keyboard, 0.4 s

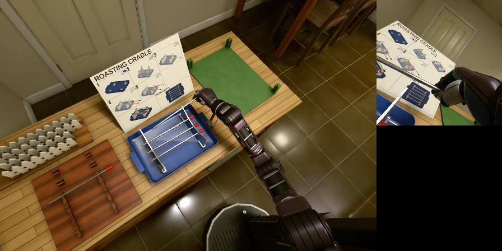R 82 766 486, -43 80 41, -42 -58 70, 0, tips 13 40 101, 21 41 104, 5 39 102, -9 36 47, -18 35 43. Base. Camera 1695, 6 91 42, 100 -6 0

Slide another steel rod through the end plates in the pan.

> d77 f6 w53 k3 e1
